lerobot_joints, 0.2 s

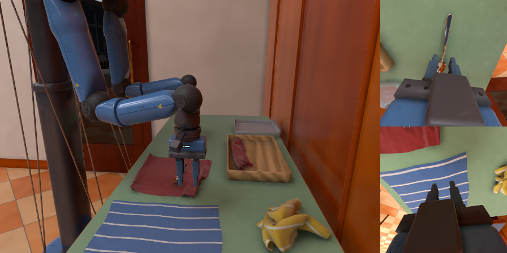R joints 21 11 94 0 -105 -111, 473 -370 109, 0 0 -100, 100 0 0, 30. L joints -1 -6 107 0 -101 -108, 399 212 70, 0 0 -100, -95 31 0, 30. Torso joints 728. Base. Camera 568 -1043 468, -12 95 -29, 99 13 -1
{"right_j1.pos": 21.4, "right_j2.pos": 11.2, "right_j3.pos": 94.2, "right_j4.pos": -0.1, "right_j5.pos": -105.4, "right_j6.pos": -111.4, "right_grip.pos": 32, "left_j1.pos": -0.8, "left_j2.pos": -5.9, "left_j3.pos": 107.1, "left_j4.pos": -0.2, "left_j5.pos": -101.0, "left_j6.pos": -107.6, "left_grip.pos": 31, "t1.pos": 728.5, "forward.pos": 0.0, "left.pos": 0.0, "turn_left.pos": 0.0}

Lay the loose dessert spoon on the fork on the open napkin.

{"right_j1.pos": 21.4, "right_j2.pos": 11.2, "right_j3.pos": 94.2, "right_j4.pos": -0.1, "right_j5.pos": -105.4, "right_j6.pos": -111.4, "right_grip.pos": 32, "left_j1.pos": -0.6, "left_j2.pos": -6.0, "left_j3.pos": 106.3, "left_j4.pos": -0.2, "left_j5.pos": -100.1, "left_j6.pos": -107.7, "left_grip.pos": 31, "t1.pos": 728.5, "forward.pos": 0.0, "left.pos": 0.0, "turn_left.pos": 0.0}
